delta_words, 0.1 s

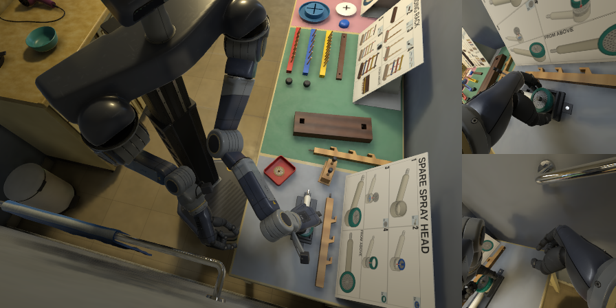R -58 850 147, 75 64 -14, -18 1 -98, 10, tips 15 29 124, 15 65 126, 7 43 74, -10 40 66, -22 39 59. L 168 958 199, 0 100 -1, -89 -1 -46, 64, tips 15 -7 125, 24 -86 125, 6 -86 125, -10 -41 66, -21 -39 60. Base. Camera 1009, -7 89 45, 100 8 0

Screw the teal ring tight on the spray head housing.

R right 0 close 1t500500500i500499500m500500500r500500500l500500500 L right 1 up 2 near 1 ccw 22t500500500i500501500m500500500r500500500l500500500 B500500500
